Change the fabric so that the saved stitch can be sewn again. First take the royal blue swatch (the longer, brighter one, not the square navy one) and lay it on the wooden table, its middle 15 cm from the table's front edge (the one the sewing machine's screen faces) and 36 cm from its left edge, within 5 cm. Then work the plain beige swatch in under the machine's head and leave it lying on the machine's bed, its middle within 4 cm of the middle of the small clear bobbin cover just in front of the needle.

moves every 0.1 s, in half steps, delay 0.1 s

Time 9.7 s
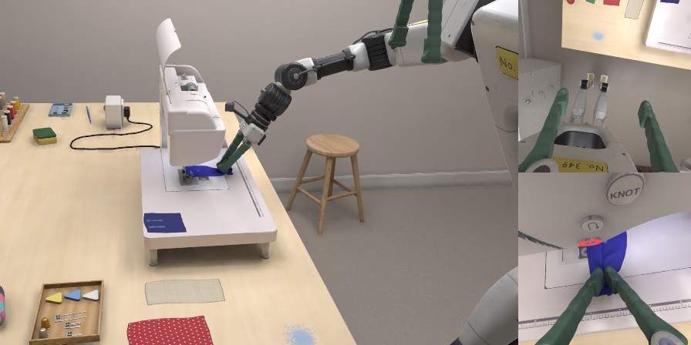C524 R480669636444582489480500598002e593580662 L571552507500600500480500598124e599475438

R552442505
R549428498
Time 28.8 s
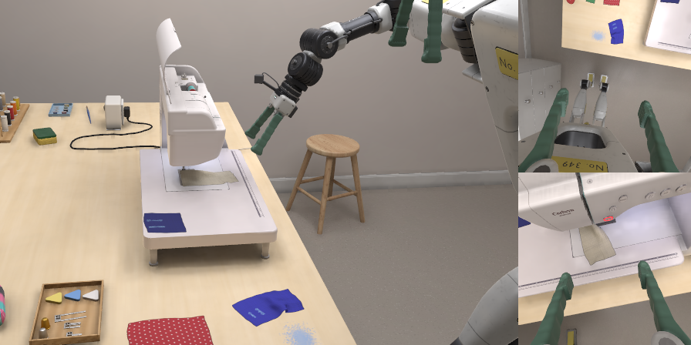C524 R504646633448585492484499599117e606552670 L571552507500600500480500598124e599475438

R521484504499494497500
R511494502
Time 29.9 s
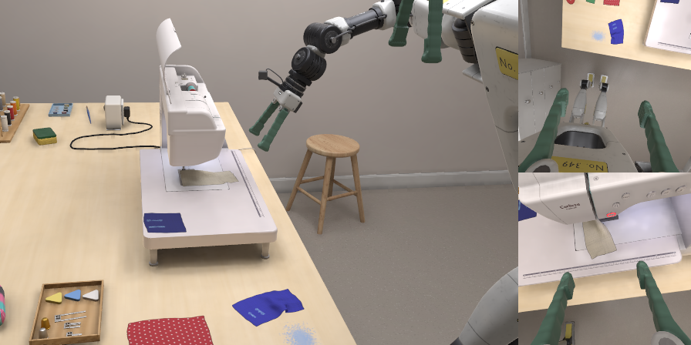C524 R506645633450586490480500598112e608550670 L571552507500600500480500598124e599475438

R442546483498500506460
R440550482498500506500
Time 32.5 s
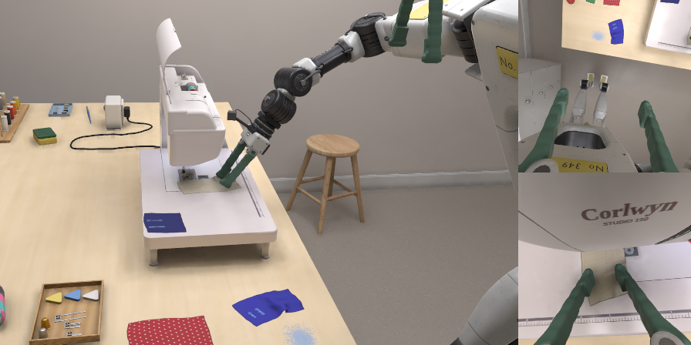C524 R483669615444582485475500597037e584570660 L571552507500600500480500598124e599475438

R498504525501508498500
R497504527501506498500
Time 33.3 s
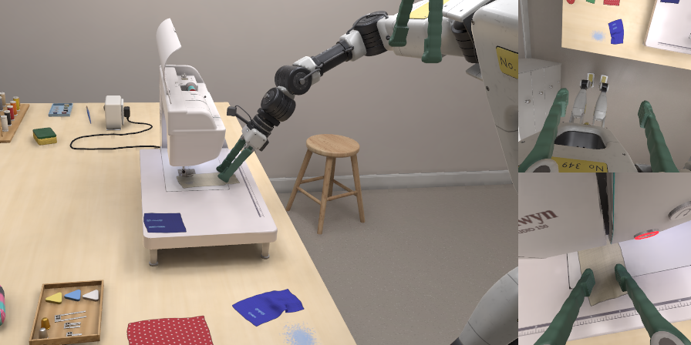C524 R482669625443582491485500599037e585569661 L572552507500600500480500598124e599475438

hold
hold
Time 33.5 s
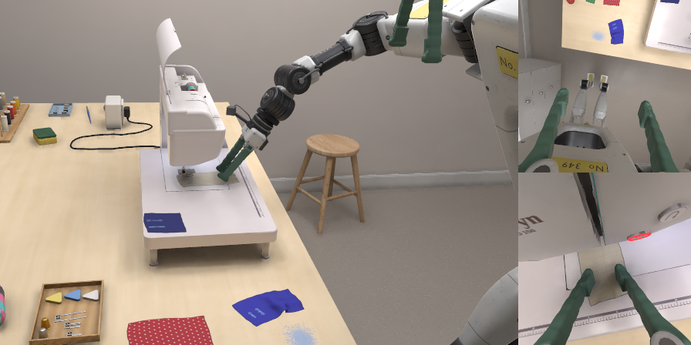C524 R481669626443582492486500599037e585569661 L571552507500600500480500598124e599475438

R501504503
hold
R501502503
R502494504
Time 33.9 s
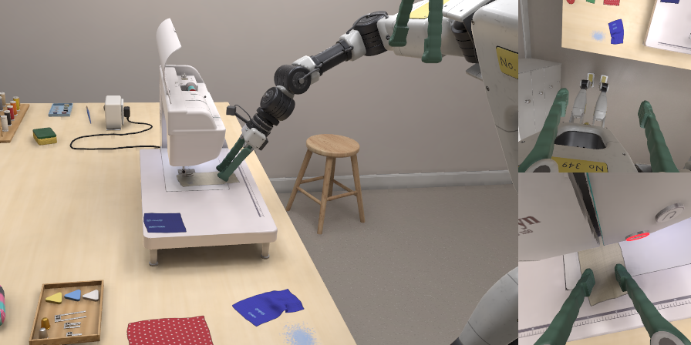C524 R481669626443582492487500599037e585569661 L571552507500600500480500598124e599475438

R505482503500500500505
R512462503
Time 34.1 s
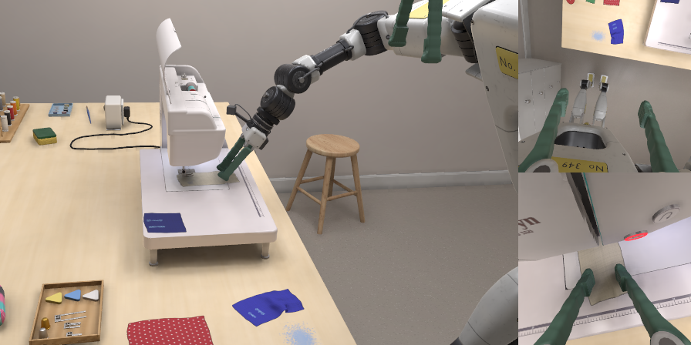C524 R482669626443582492487500599037e586568661 L571552507500600500480500598124e599475438

R524448504501500498531
R544440510501498496500
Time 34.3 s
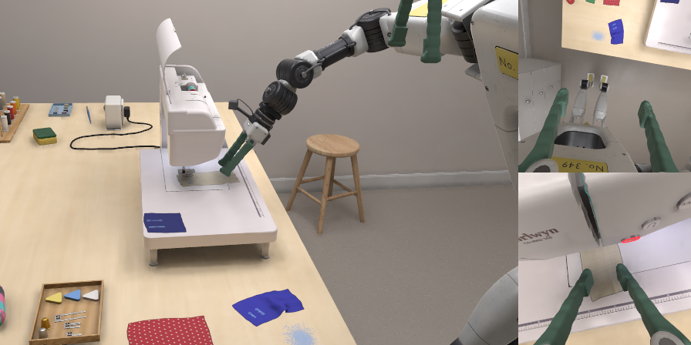C524 R483663627443582493487500599045e588566663 L571552507500600500480500598124e599475438

R563442513500494493540
R572442514500494493535
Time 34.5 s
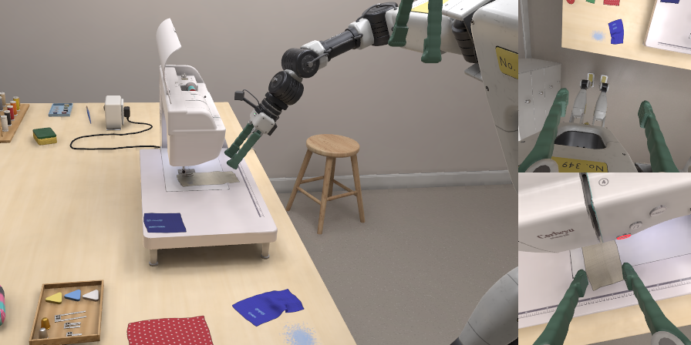C524 R489657628445583492486500599070e592562665 L571552507500600500480500598124e599475438

R574444515500494493540
R568452513500494493500
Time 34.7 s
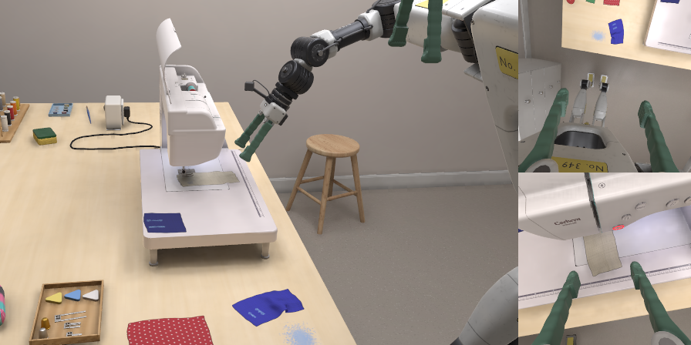C524 R497650629447584491484500599098e598557668 L571552507500600500480500598124e599475438

R556460510502494494518
R539474506501496496500
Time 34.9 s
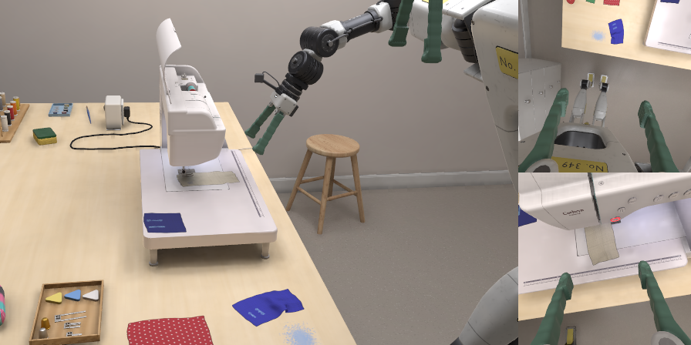C524 R504645631449585491481500598119e605552670 L571552507500600500480500598124e599475438

R521486504501498496500e518494505
R509494501e508504503
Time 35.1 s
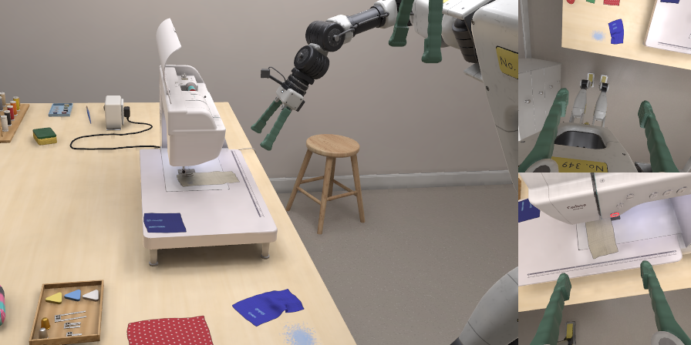C524 R508643632450586491480499598123e609549671 L571552507500600500480500598124e599475438

hold
hold
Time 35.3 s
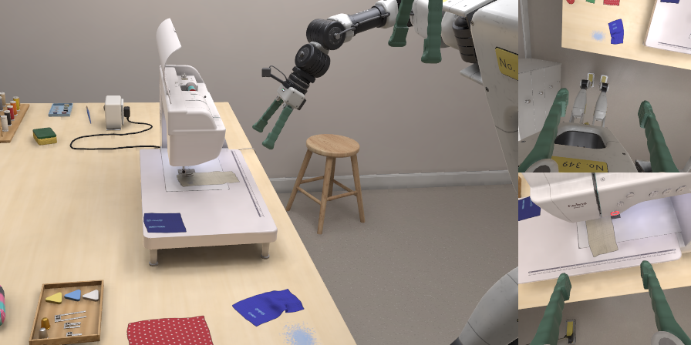C524 R509642631451586490480500598123e609550671 L571552507500600500480500598124e599475438

hold
R500500500
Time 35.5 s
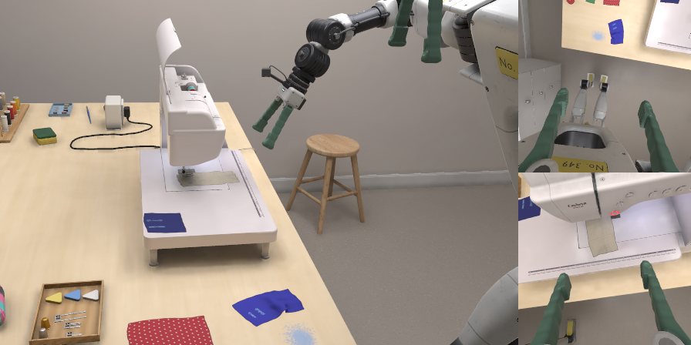C524 R509642632451587490480500598123e610550671 L571552507500600500480500598124e599475438

hold
hold
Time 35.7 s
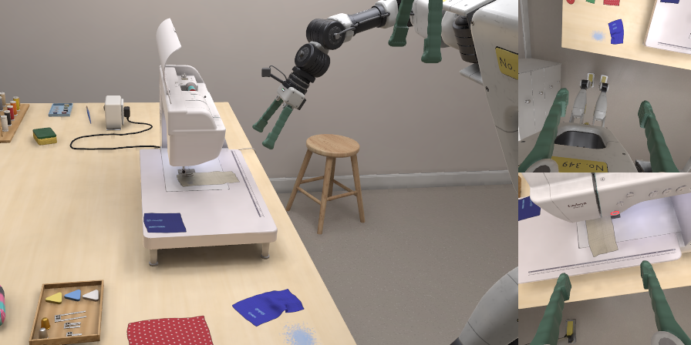C524 R509642632451587490480500598123e609550671 L571552507500600500480500598124e599475438

hold
hold
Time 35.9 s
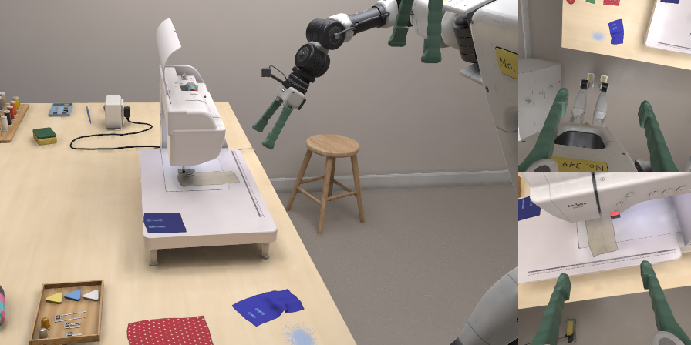C524 R509642632451587490480500598123e609550671 L571552507500600500480500598124e599475438

hold
hold
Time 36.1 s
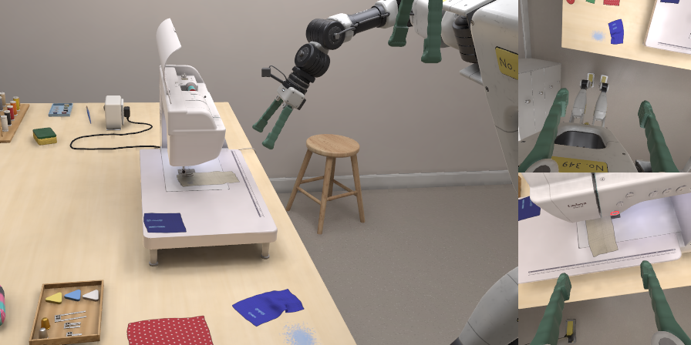C524 R509642632451587490480500598123e609550671 L571552507500600500480500598124e599475438

done
